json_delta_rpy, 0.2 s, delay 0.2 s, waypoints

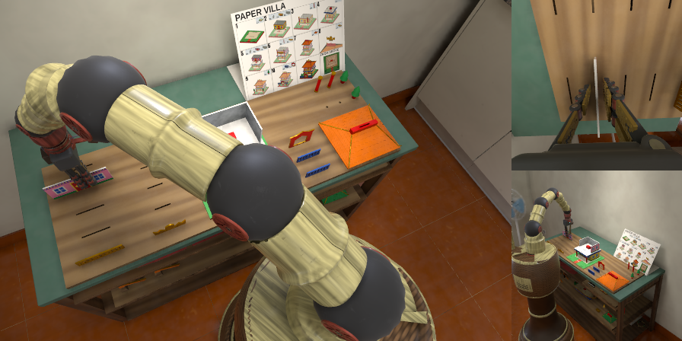R 748 116 75, 0 1 -100, -91 42 0, 26. Base. Camera 120 173 984, 27 -39 -88, -76 -65 6

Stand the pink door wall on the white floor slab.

{"arm": {"position": {"x": 0.0, "y": -0.7, "z": 0.3}, "rotation": {"roll": 0.5, "pitch": -0.1, "yaw": 0.0}, "grip": 0.00}, "base": {"forward": 0.7, "left": 0.6, "turn_left": 0.0}}
